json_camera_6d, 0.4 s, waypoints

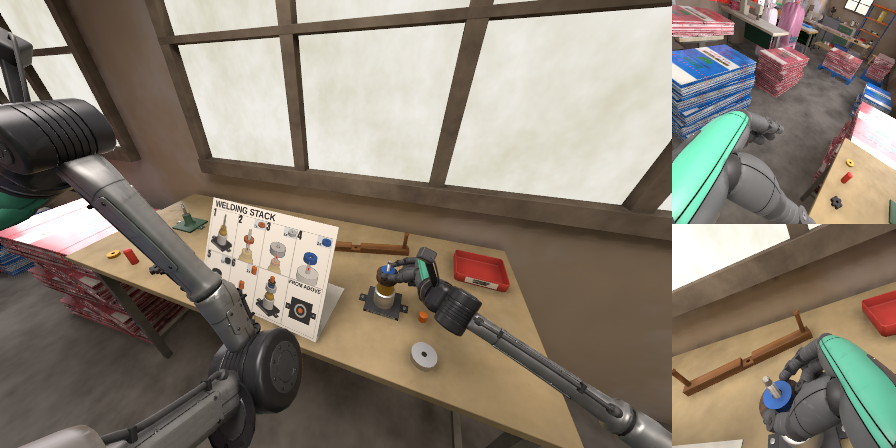R 145 123 596, -64 16 75, 65 -42 64, 23, tips 15 19 125, 15 71 126, 7 43 74, -10 40 66, -21 39 60. L -420 -34 322, -42 14 90, 85 -30 44, 96, tips 15 12 123, 21 -106 124, 4 -106 125, -13 -107 122, -28 -104 102. Base. Camera 567, -1 -84 -54
{"right": {"position": [0.145, 0.123, 0.596], "rotation": [-0.422, -0.892, -0.164, 0.645, -0.423, 0.636], "gripper": 0.023, "thumb": [0.015, 0.019, 0.125], "index": [0.015, 0.071, 0.126], "middle": [0.007, 0.043, 0.074], "ring": [-0.010, 0.040, 0.066], "little": [-0.021, 0.039, 0.060]}, "left": {"position": [-0.420, -0.034, 0.322], "rotation": [-0.328, -0.945, -0.007, 0.848, -0.298, 0.439], "gripper": 0.096, "thumb": [0.015, 0.012, 0.123], "index": [0.021, -0.106, 0.124], "middle": [0.004, -0.106, 0.125], "ring": [-0.013, -0.107, 0.122], "little": [-0.028, -0.104, 0.102]}, "base": [0.000, 0.000, 0.000]}

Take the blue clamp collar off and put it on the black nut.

{"right": {"position": [0.145, 0.112, 0.589], "rotation": [-0.422, -0.892, -0.165, 0.646, -0.423, 0.636], "gripper": 0.006, "thumb": [0.015, 0.028, 0.123], "index": [0.016, 0.060, 0.124], "middle": [0.007, 0.043, 0.072], "ring": [-0.010, 0.041, 0.064], "little": [-0.021, 0.039, 0.058]}, "left": {"position": [-0.420, -0.034, 0.323], "rotation": [-0.328, -0.945, -0.007, 0.848, -0.298, 0.439], "gripper": 0.096, "thumb": [0.015, 0.012, 0.123], "index": [0.021, -0.106, 0.124], "middle": [0.004, -0.106, 0.125], "ring": [-0.013, -0.107, 0.122], "little": [-0.028, -0.104, 0.102]}, "base": [0.000, 0.000, 0.000]}
